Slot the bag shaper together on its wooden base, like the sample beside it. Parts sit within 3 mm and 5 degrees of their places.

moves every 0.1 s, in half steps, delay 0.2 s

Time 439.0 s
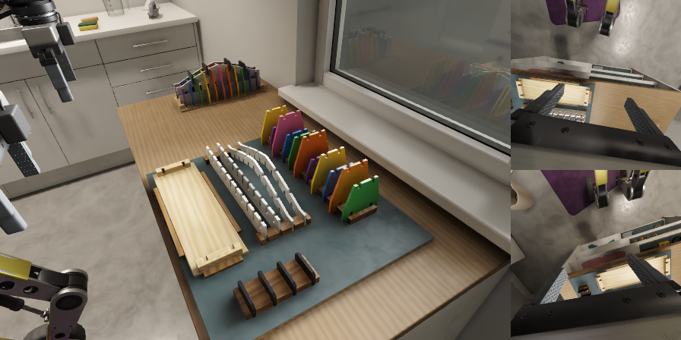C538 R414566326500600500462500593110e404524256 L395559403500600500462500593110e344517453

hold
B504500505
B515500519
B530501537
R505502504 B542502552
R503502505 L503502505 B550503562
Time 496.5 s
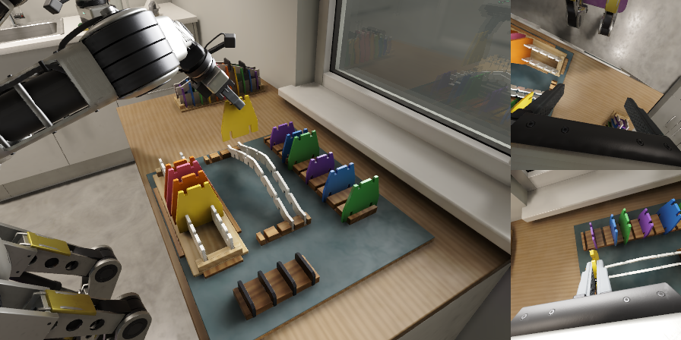C538 R479585425552581527546500411006e458525342 L403559443500600500436500577110e339517475

R420508424e499488454
R420508424e496488461
R421508426e496490465
R429508432e495492475
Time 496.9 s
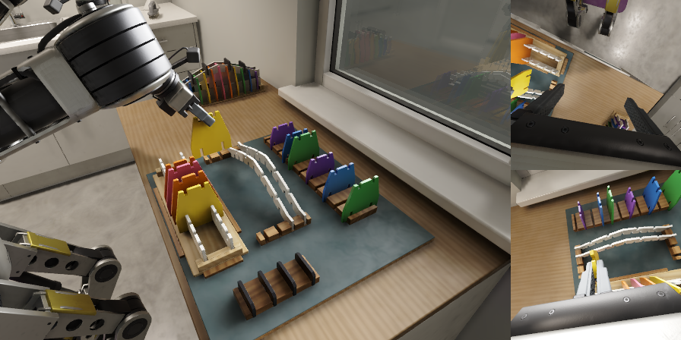C538 R462586408552581527546500411006e458522330 L403559443500600500436500577110e339517475

R442506443
R461504465
R481502483
R494508494
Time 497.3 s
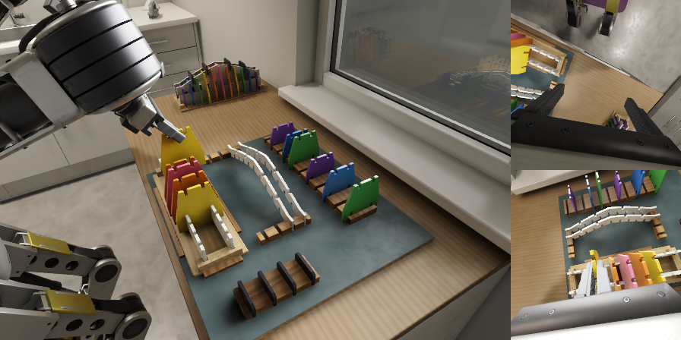C538 R448588395552581527546500411006e458520324 L403559443500600500436500577110e339517475

R499516498
R498514501
R498506501
hold
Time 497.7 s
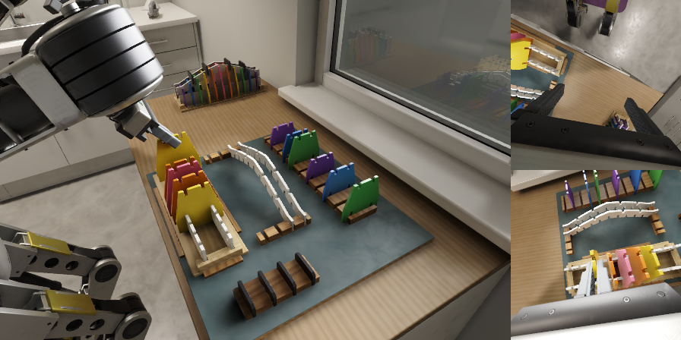C538 R447590394552581527545500411006e458521324 L403559443500600500436500577110e339517475

hold
R502504499
R502510499
R502514499501500497500
R500518500
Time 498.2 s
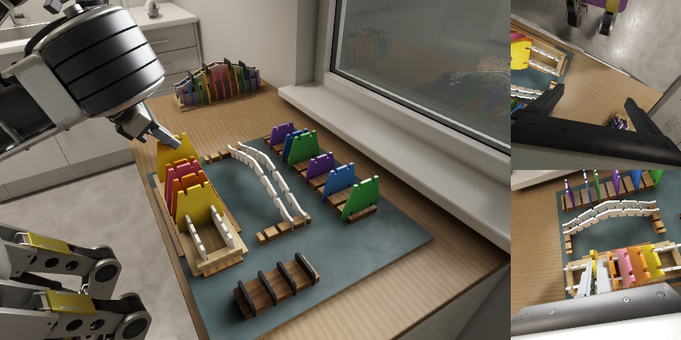C538 R447590394552581527546500411006e458522324 L403559443500600500436500577110e339517475

R500528500
R500536500
R500538500e506516515
R498538501e505518518
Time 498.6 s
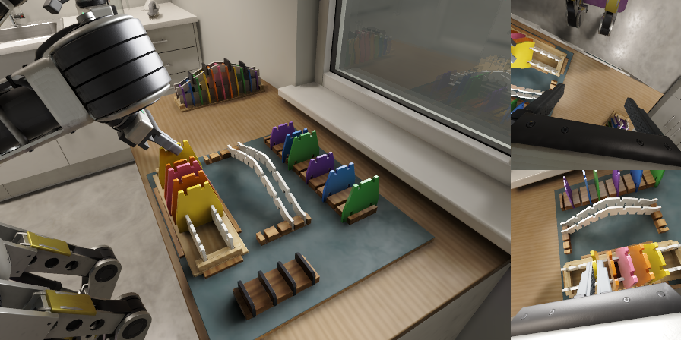C538 R447595394553581527546500411006e459524326 L403559443500600500436500577110e339517475

R498532501e505514513
R500522500
R500518500
hold
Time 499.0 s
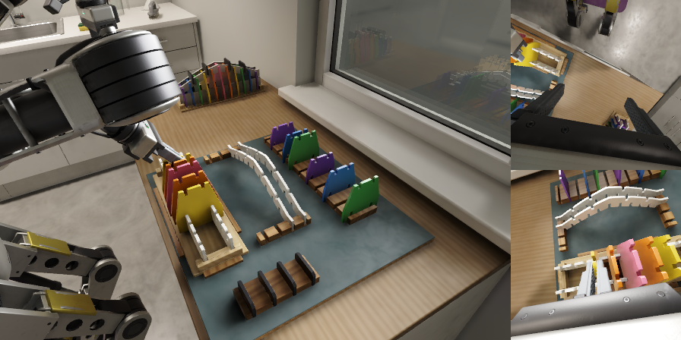C538 R447602394553580527546500411005e460528329 L403559443500600500436500577110e339517475

R500518500498498504500
hold
hold
R500518500498500504511
hold
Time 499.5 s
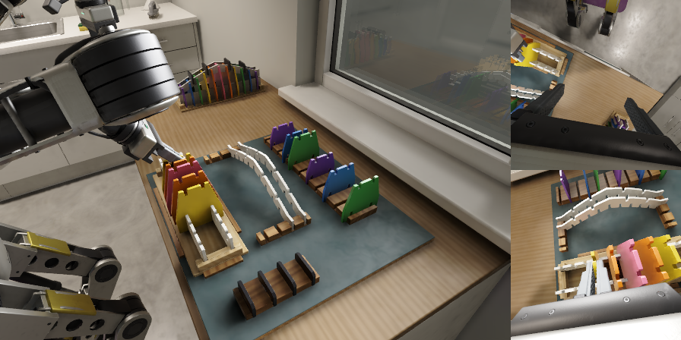C538 R447602394554580527546500411005e460528330 L402559443500600500436500577110e339517475

hold
hold
R499494498
R500474500
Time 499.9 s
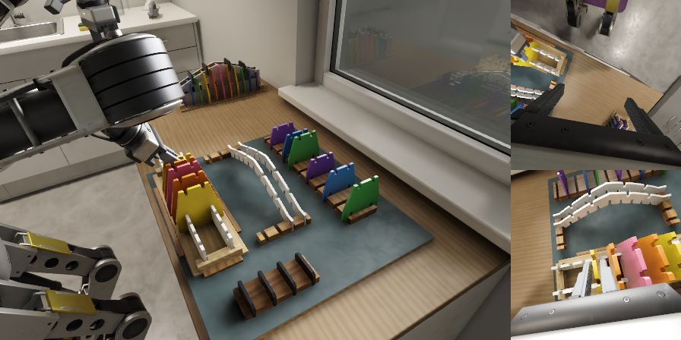C538 R447604394553581526546499411016e461529330 L403560443500600500436500577110e339517475

R502450499
R503438501
R511440503e489468472
R534464511501500502500e491482473
